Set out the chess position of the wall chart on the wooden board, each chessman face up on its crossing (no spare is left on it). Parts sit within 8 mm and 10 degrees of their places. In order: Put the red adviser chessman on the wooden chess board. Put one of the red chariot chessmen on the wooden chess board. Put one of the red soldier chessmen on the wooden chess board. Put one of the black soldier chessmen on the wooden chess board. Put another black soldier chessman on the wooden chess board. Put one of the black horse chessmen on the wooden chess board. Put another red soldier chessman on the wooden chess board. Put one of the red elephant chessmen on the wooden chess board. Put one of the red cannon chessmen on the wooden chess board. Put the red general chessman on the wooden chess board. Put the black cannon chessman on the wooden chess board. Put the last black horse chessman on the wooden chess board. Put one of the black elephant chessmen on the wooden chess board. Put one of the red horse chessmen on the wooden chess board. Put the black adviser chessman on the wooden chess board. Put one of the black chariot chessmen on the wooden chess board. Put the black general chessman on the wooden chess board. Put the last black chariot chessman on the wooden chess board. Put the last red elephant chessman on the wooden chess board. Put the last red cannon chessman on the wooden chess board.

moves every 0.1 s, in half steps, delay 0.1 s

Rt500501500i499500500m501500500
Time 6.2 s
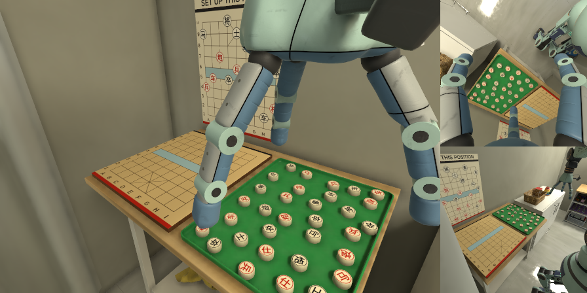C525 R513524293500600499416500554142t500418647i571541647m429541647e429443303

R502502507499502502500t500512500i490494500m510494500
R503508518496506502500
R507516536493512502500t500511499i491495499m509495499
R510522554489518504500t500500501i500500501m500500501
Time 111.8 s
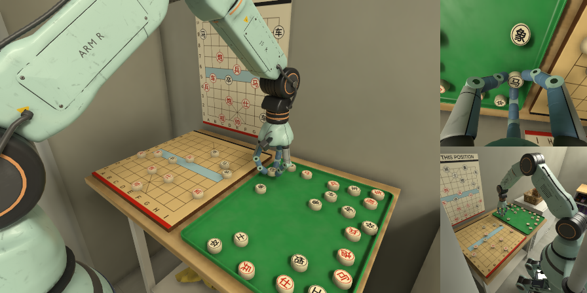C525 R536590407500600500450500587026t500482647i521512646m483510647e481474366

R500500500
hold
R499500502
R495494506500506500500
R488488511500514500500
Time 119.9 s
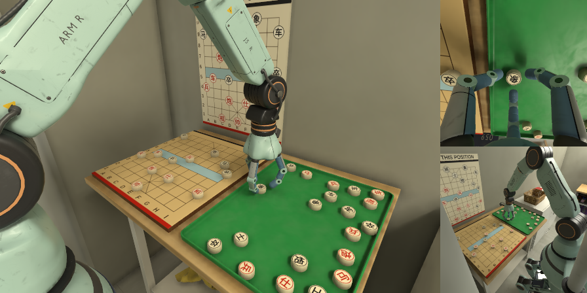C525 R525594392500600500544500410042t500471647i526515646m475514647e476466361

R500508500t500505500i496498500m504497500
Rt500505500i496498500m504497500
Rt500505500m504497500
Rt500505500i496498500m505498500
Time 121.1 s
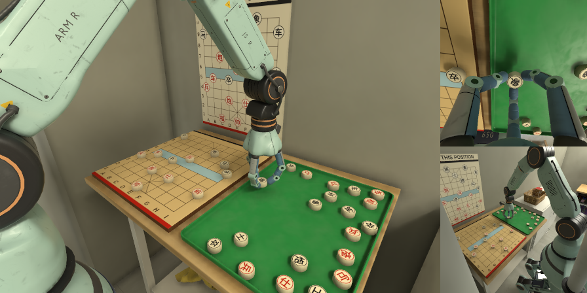C525 R525590392500600500544500410026t500481646i520511646m483510646e475464359

hold
hold
R499492504500494500500
R500486510500486500500
R497484516500474500500
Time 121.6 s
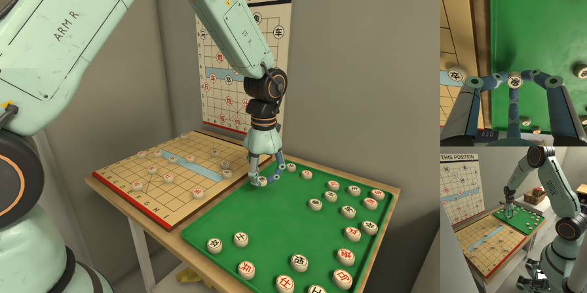C525 R525589392500600500545500411026t500481646i520511646m483510646e474464359

R496486525500464500500
R493488531500454500500m505496498
R494490536500444500500
R493492538502440501500
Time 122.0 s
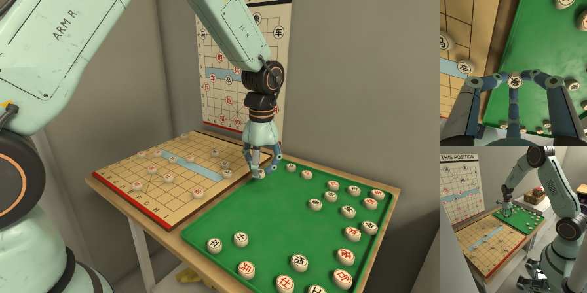C525 R524586397500600500567500425026t500481646i520511646m483510646e473463360

R493494538502438501500
R494496539501438498500
R494498539501438498500
R492502539500436500500
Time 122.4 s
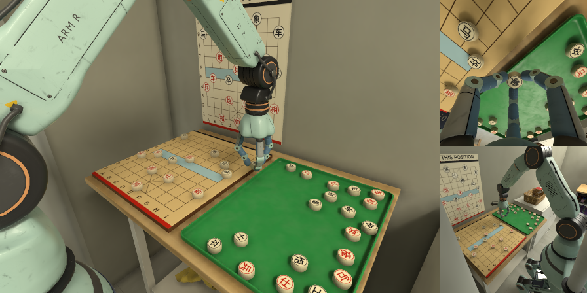C525 R522584406500600500593500463026t500480646i520511646m483510646e472465363

R493502541500436500500
R493500541502436501500
R493500541502436501500
R494500539501438498500
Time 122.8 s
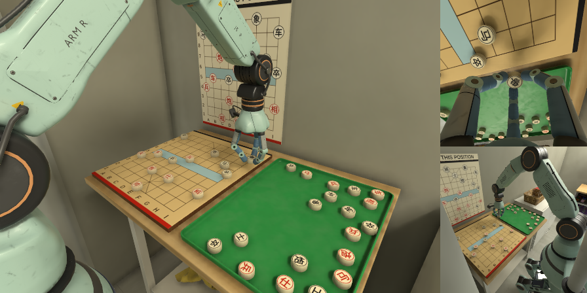C525 R521584415500600500599500512026t500480646i520511646m483510646e472468367

R493500541501436498500
R492500539500438500500
R493500541500438500500
R494500539500438500500
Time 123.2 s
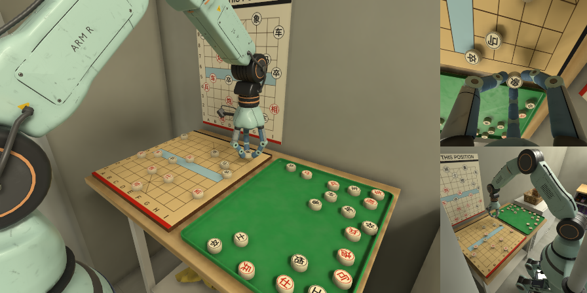C525 R519584424500600500583500556026t500480646i520511646m483510646e472471371

R493500541500436500500
R493500541503436500500
R494500539502436501500
R493500541500436500500
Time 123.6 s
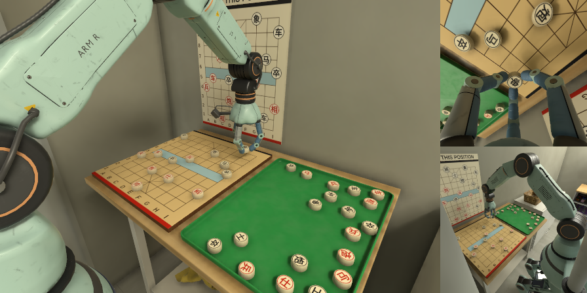C525 R518584432500600500548500588026t500480646i520511646m483510646e472475376

R492500539500438500500
R492502539501438498500
R493506538501438498500
R494508539500440500500
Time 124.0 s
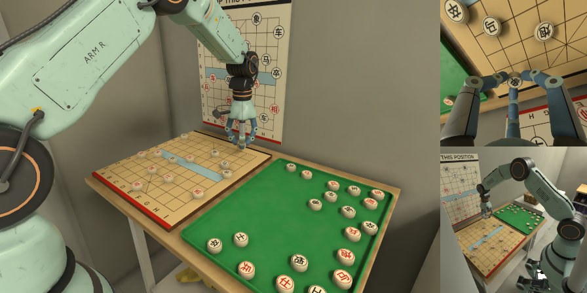C525 R516584441500600500502500600026t500480646i520511646m483510646e471480380

R494510536500442500500
R495510532503448500500
R496512525502458501500
R496512517500470500500
